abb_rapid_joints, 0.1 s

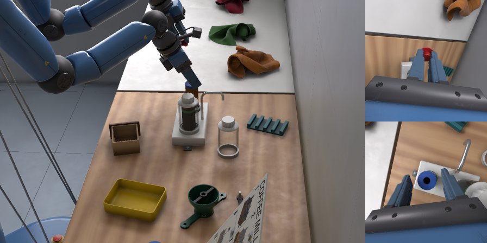R joints -32 21 81 -9 -77 -160, 591 59 940, 45 9 -89, 20 -98 0, 59. L joints 1 12 104 0 -92 -103, 589 220 993, 42 0 -91, 88 -22 41, 14. Torso joints 768. Base. Camera 386 -1449 1831, 9 82 -57, 99 -14 -4
T_ROB_R: MoveAbsJ [-31.8,21.1,81.2,-9.3,-76.7,-159.6], vmax, fine, tool0;
T_ROB_R: g_MoveTo 58.6;
T_ROB_L: MoveAbsJ [0.5,12.5,104.2,0.0,-91.7,-103.3], vmax, fine, tool0;
T_ROB_L: g_MoveTo 14.0;
Set_torso [768.2];
Set_base [0.0,0.0,0.0];

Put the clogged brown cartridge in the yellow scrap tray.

T_ROB_R: MoveAbsJ [-31.7,21.0,77.5,-9.4,-72.9,-158.9], vmax, fine, tool0;
T_ROB_L: g_MoveTo 0.0;
Set_base [-0.1,-0.1,0.0];
